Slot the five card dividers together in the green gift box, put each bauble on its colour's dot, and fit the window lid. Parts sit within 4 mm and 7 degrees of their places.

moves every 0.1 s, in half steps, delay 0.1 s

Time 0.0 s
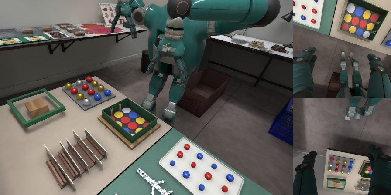C536 R473551475500600500588500453126t500425646i512574647m488574647e440476540 L526567379501600501411500546126t500575645i512426647m488426647e599505394

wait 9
Rt500501500i500499500m500499500 L502500501500502500500t500499500i500501500m500501500
R500496500t500509500i500491500m500491500 L508498503500508500500t500491500i500509500m500509500
R500492500t500512500i500488500m500488500 L515496506500516500500t500488500i500512500m500512500
R500492500t500511500i500489500m500489500 L527494510500530500500t500489500i500511500m500511500
Rt500508499i500490499m500490499 L539492515500542500500t500491500i500511500m500511500
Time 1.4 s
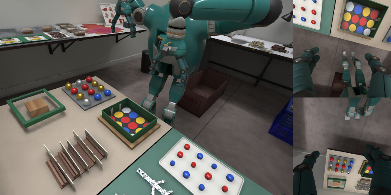C536 R473550475500600499588500453112t500435646i512564647m488564647e440476540 L528566380501600500416500554113t500566646i512436647m488436647e601505394

Rt500507500i500489500m500489500 L547490518500552500500t500493500i500511500m500511500
Rt500506500i500489500m500489500 L550488520500556500500t500494500i500511500m500511500
Rt500506500i500488500m500488500 L552488521500558500500t500494500i500511500m500511500
Rt500507500i500489497m500489497 L553488523500558500500t500494500i500511500m500511500
Rt500507500i500489493m500489493 L553488523500558500500t500493500i500511500m500511500e555490517
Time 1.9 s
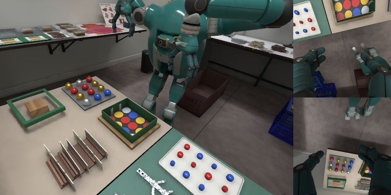C536 R473549475500600499588500453087t500445646i512548647m488548647e440476540 L541563385500600500452500588087t500555646i512451647m488451647e614504395

Rt500508500i500488487m500488487 L552488521500558500500t500492500i500511500m500511500e554490518
Rt500509497i500488486m500488486 L552488521500558500500t500491500i500512500m500512500
Rt500509494i500489490m500489490 L553490520501556498500t500491500i500512500m500512500
Rt500509491i500490495m500490495 L548490519501552498500t500491500i500512500m500512500
Rt500510488i500490499m500490499 L542490517500548500500t500491500i500513500m500513500
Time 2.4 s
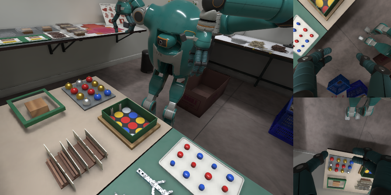C536 R473549475500600499588500453055t500457642i512530631m488530631e440476540 L555560391500600500503500600059t500544646i512468647m488468647e628503400

Rt500511489i500488500m500488500 L530492513500536500500t500489500i500513500m500513500
Rt500510492i500489500m500489500 L521494508500524500500t500488500i500513500m500513500
Rt500507497i500495500m500495500 Lt500487500i500511500m500511500
Rt500506499i500496500m500496500 L503500500501504498500t500487499i500506499m500506499
Rt500505500 Lt500486499i500504499m500504499
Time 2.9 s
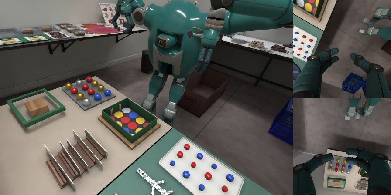C536 R473549475500600499588500453028t500472629i512517631m488517631e440476540 L561558393499600500527500596025t500527646i512485647m488485647e636504403

Rt500508500i500498500m500498500 Lt500492499
Lt500494498i500507498m500507498
Rt500506500 Lt500496500i500501500m500501500
R501500498t500505500 Lt500495499i500503499m500503499
R504500498498498496500t500505500 Lt500487495i500508497m500508497
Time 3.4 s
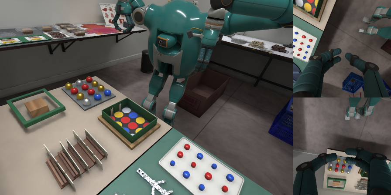C536 R473549475500600499588500453017t500481630i512515631m488515631e440476540 L561558393500600501527499596008t500515645i512490646m488490646e635504403

R507498498497496490500t500501499i500498499m500498499 Lt500499501i500498501m500498501
R509498494495494486500t500501500i500499500m500499500e493510512 Lt500497499i500503499m500503499
R512496491493492482500t500501500e495508514 L499500502t500505503i500494502m500494502
R516494489490490480500i500501500m500501500e491512516
R520492487487488478500e487516518
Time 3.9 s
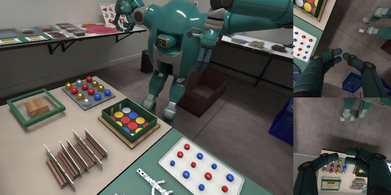C536 R476549473512599495590488458013t500484630i512514631m488514631e439478542 L561558393500600501527499596003t500511644i512491645m488491645e635504403

R520490483485486474500e487520518 Li500498501m500498501
R521484478482484471500e484524518
R522478474477484468500e482528521
R522472471473484467500e480530523
R520468467468484466500e479534522
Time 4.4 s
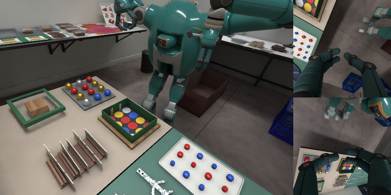C536 R482544467538591482587458475013t500484630i512515630m488515630e435483547 L561558393500600501527499596008t500513645i512488647m488488647e635504403

R519462462461484465500e477538518
R514456455457486465500e475542516
R508452453454490465500e475544514
R500448450453492467500e473550510
R494444448449496469500e472554504
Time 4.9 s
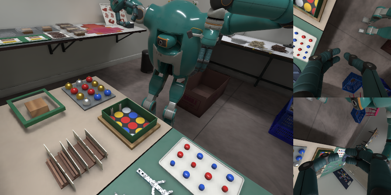C536 R487532456567562459570429508013t500484630i512515630m488515630e429493552 L561558393500600501527499596008t500513645i512488647m488488647e635504403

R485446444446502472500e473556500
R477444440445506473500
R470452437448510479500
R462462434452516481500e474556481
R458472433456520485500e478552473
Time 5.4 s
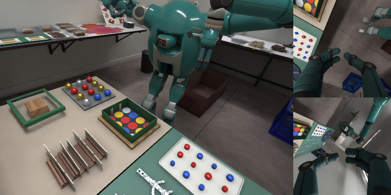C536 R481516440575519436554427541013t500485630i512515630m488515630e422508551 L561558393500600501527499596008t500513645i512488647m488488647e635504403

R456484429461524488500e479550464
R457498427468528493500e481552458
R461516425476528499500e484548455
R469534424485528504500e485546451
R477546420495530506500e489536442
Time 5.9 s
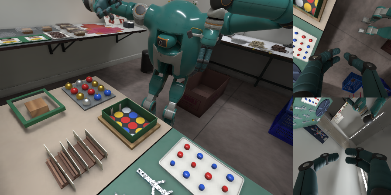C536 R469515420558492419560436549013t500485630i512515630m488515630e416521541 L561558393500600500527500596008t500513645i512488647m488488647e635504403

R484558418512530504500
R488548426528530496500
R488542443540530483500e499494452
R487534465548528479500e501482466
R488542483553526483500e502480471
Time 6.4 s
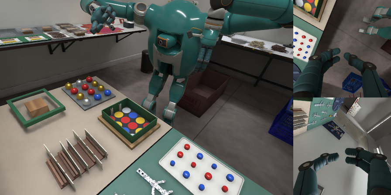C536 R465528401535510407565426517013t500485630i512515630m488515630e415526525 L561558393500600501527499596008t500513645i512488647m488488647e635504403

R491546496554522491500e503474472
R494556508555516504500e505474471
R497558518551508516500
R500566527551500526500
R501558536547492531500
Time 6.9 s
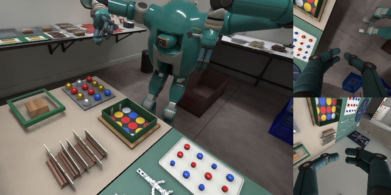C536 R463544402520553418566431471013t500485630i512515630m488515630e416520517 L561559393500600501527499596008t500513645i512488647m488488647e635504403

R502552544547484531500e509478469
R500546550547480531500e509476472
R502536554545476529500e509472474
R503528555542474527500
R502524557540472523500
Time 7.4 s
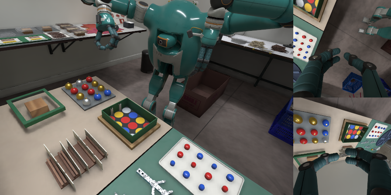C536 R463557416512586450587467463013t500485630i512515630m488515630e418514510 L561558393500600500527500596008t500513645i512488647m488488647e635503403

R502514554537472521500e508480479
R499506552535474517500e509478482
R499500547532476514500e508482483
R499498544529478512500e506486485
R500498540524480508500e505488486
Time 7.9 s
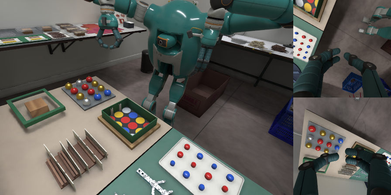C536 R463559431505598482598492480013t500485630i512515630m488515630e420509504 L561558393500600500527500596008t500513645i512488647m488488647e635504403

R500496533520482507500e506490489
R500496527518486506500e506488492 Le502498501
R500496520514490505500
R499496512509494502500
R500496507504496501500
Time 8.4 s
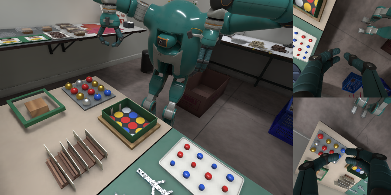C536 R463559439500600499600500492013t500485630i512515630m488515630e422506502 L561559393500600501527499596008t500513645i512488647m488488647e635503403

hold
hold
hold
B502502498
B508506492
B516511483
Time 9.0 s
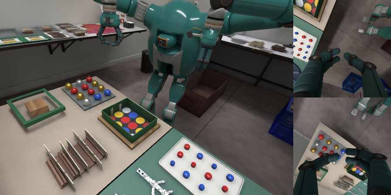C536 R463558439500600500600500493013t500485630i512515630m488515630e422506502 L561558393500600500527500596008t500513645i512488647m488488647e635503403

R499502494 L502502494500500500500 B525517474
B533522466
B539526460
B544530455
L498502499 B548532451
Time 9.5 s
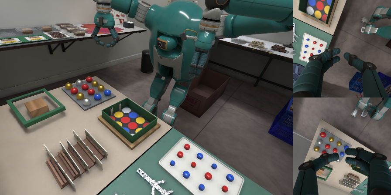C536 R457558432500600500599500483013t500485630i512515630m488515630e423506499 L551558376500600500537500593008t500513645i512488647m488488647e625503378

B550533448
B551534447
B551533448
B549532450
B545530454
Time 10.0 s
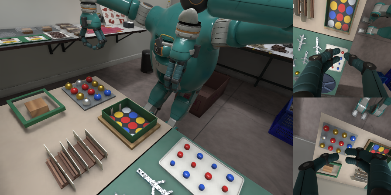C536 R445558421500600500594500465013t500485630i512515630m488515630e424506492 L526558347500600500554500584008t500513645i512488647m488488647e599503336

B540527458
B534523464
B528519471
B520514479
B512508487
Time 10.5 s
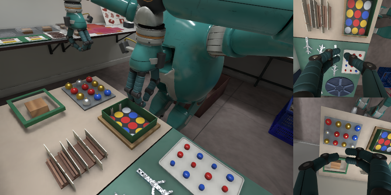C536 R433558413500600500587500451013t500485630i512515630m488515630e423506488 L503559329500600500566499575008t500513645i512488647m488488647e574503307

hold
hold
hold
hold
hold
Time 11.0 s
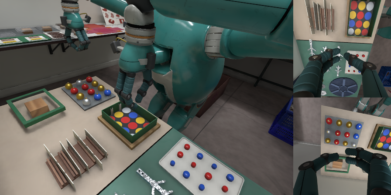C536 R432558413500600500586500449013t500485630i512515630m488515630e423506487 L499558327500600500568500574008t500513645i512488647m488488647e570503303

hold
hold
L490508503
L479520502
L460536503499500502500
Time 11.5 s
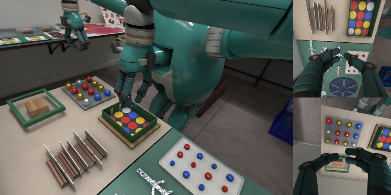C536 R432558413500600500586500449013t500485630i512515630m488515630e423506487 L499559327500600500568500574008t500513645i512488647m488488647e569503303

L446548505498500503500
L434560508498500503500
L428566509
L427570507496500502500
L425570506496500505500e426530512
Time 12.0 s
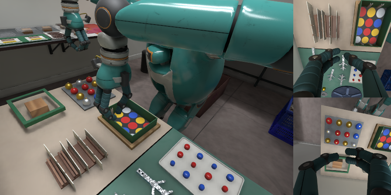C536 R432558413500600500586500449013t500485630i512515630m488515630e423506487 L484573329499600499567501574008t500513645i512488647m488488647e554509302

L424570508496500505500
L427566507
L432562507498500503500
L441554505
L456540505498500503500
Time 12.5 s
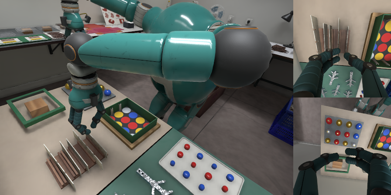C536 R432558413500600500586500449013t500485630i512515630m488515630e423506487 L464591331497600496567505574008t500513645i512488647m488488647e535519307

L473526502
L487512500
hold
L499500502
hold
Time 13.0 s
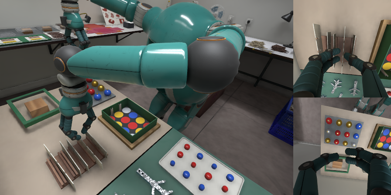C536 R432558413500600500586500449013t500485630i512515630m488515630e423506487 L458597331496600495567506574008t500513645i512488647m488488647e529523309

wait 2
L501512498
L504528498
L504538498
L503540500
L501536498
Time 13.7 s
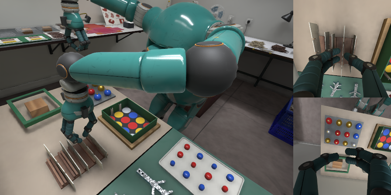C536 R432558413500600500586500449013t500485630i512515630m488515630e423506487 L458602331496600495567506574008t500513645i512488647m488488647e529526309

L503530500
L500516500
hold
hold
hold
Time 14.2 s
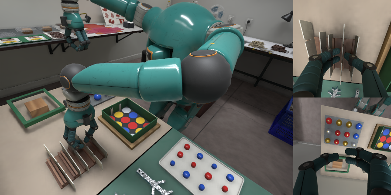C536 R432558413500600500586500449013t500485630i512515630m488515630e423506487 L458608331495600495567507574008t500513645i512488647m488488647e528529309

Lt500496500i500505500m500505500
hold
Lt500496500i500505500m500505500
Lt500496500i500505500m500505500
Lt500500501i500502500m500502500
Lt500497498i500503498m500503498
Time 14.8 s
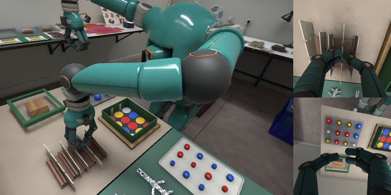C536 R432558413500600500586500449013t500485630i512515630m488515630e423506487 L458608331495600495567507574000t500509646i512493647m488493647e528529309

Lt500492496i500506497m500506497
Lt500489494i500507496m500507496
L500492500
L500480500i500507497m500508497
L500462500t500491496
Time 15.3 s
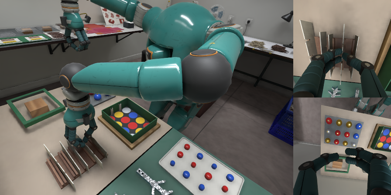C536 R432558413500600500586500449013t500485630i512515630m488515630e423506487 L458607331495600495567507574000t500508644i512493646m488493646e528529309

L500444500
L505436504e507460498
L510440513
L525458529498498499500
L541478549497498498500
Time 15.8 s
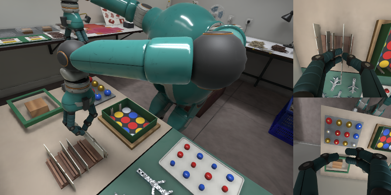C536 R432558413500600500586500449013t500485630i512515630m488515630e423506487 L460593333495600495567507574000t500508645i512493646m488494646e530521309

L553494565498500496500
L557498573498500496500
L562500577496500495500
L564502578496500495500e490488507
L563502580498500496500e486486509
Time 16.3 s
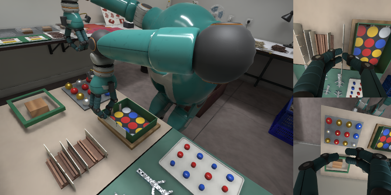C536 R432558413500600500586500449013t500485630i512515630m488515630e423506487 L475591351498600492567507574000t500508645i512493646m488494646e532517308

L563500580498498496500
L560502573498498496500
L553500565498500496500
L543500553498500496500
L531500539
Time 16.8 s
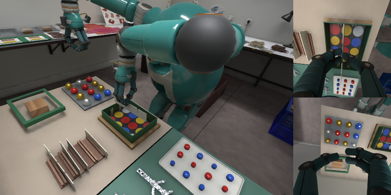C536 R432558413500600500586500449013t500485630i512515630m488515630e423506487 L491591370501599489567508574000t500508645i512493646m488494646e526516312

L519500522
L506500509501500498500
hold
hold
L500500500
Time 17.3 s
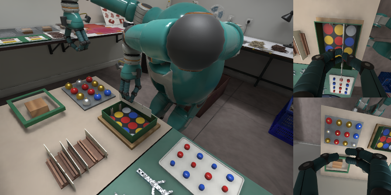C536 R432558413500600500586500449013t500485630i512515630m488515630e423506487 L494591374502599489567507574000t500508645i512493646m488494646e522516314

L500506500500502500500
L500514500500504497500
L499520502500504497500
L499520502
L499516502502502501500
L499514502
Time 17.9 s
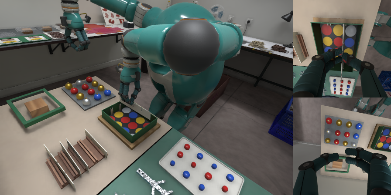C536 R432558413500600500586500449013t500485630i512515630m488515630e423506487 L494595375503599489569506573000t500508645i512493646m488494646e521518315

L500514500502500504500
L501514498504500505500
L502518497505500506500e514506488
L502524497507500508500
L502528497505500506500
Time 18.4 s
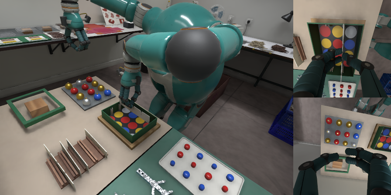C536 R432558413500600500586500449013t500485630i512515630m488515630e423506487 L494599375500600492569506572000t500508645i512493646m488494646e523521313

L502530497505500504500
L503532500503500502500
L501530498
L500524500
L500518500
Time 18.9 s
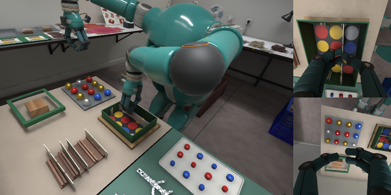C536 R432558413500600500586500449013t500485630i512515630m488515630e423506487 L494607374496600495568506573000t500508645i512493646m488494646e525527311

L500512500
hold
hold
Lt500495498i500504499m500504498
Lt500501500i500501500m500501500
Lt500502500i500498500m500498500
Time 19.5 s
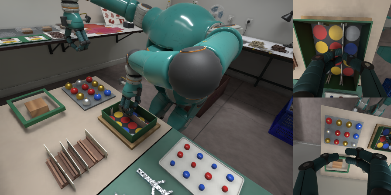C536 R432558413500600500586500449013t500485630i512515630m488515630e423506487 L494609374496600495568506573000t500508645i512493646m488494646e525528311

Lt500503500i500497500m500497500
Li500497500m500497500
Lt500502500
Li500498500m500497500
Li500498500
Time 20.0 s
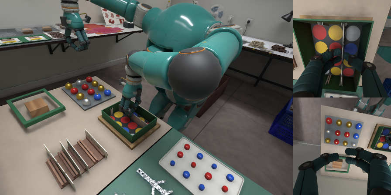C536 R432558413500600500586500449013t500485630i512515630m488515630e423506487 L494609374496600495568506573004t500511645i512490646m488491646e525529311

L500492500t500501501
L500478500t500501501
L498460499
L497442498t500501500
L486444485
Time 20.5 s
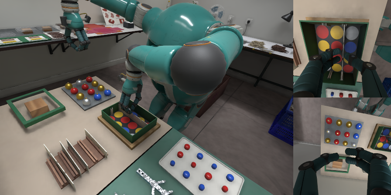C536 R432558413500600500586500449013t500485630i512515630m488515630e423506487 L494603374496600495568506573007t500513645i512489646m488488646e525526311

L469464464500498500500e520468493
L451484445e522480491
L437496430500498500500
L432502421
L429502419500498500500
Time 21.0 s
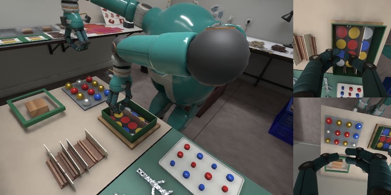C536 R432558413500600500586500449013t500485630i512515630m488515630e423506487 L482597361496600495567506574008t500513645i512489646m488488646e531519309

L430500420
L430500420499498502500
L430502420499496502500e487504508
L430502420
L429502421
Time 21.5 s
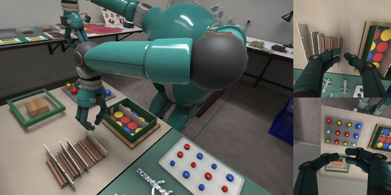C536 R432558413500600500586500449013t500485630i512515630m488515630e423506487 L463597339496600495565506575008t500513645i512489646m488488646e531521308

L430504420500498500500
L432500424
L437500430499498502500
L449500441
L466500459499498502500
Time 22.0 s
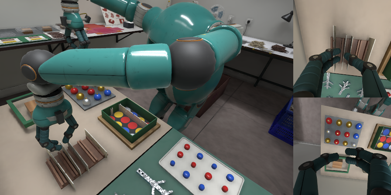C536 R432558413500600500586500449013t500485630i512515630m488515630e423506487 L446598319497600496565505576008t500513645i512488646m488488646e522525314

L480500477
L490500490
hold
hold
hold
L500514500
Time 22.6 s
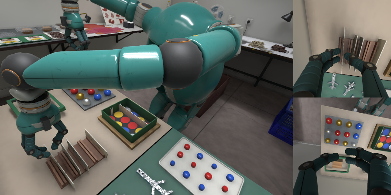C536 R432558413500600500586500449013t500485630i512515630m488515630e423506487 L442598315496600495564506577008t500513645i512488646m488488646e518527317

L503528500
L503538500
L502540501
L500536500
L500528500
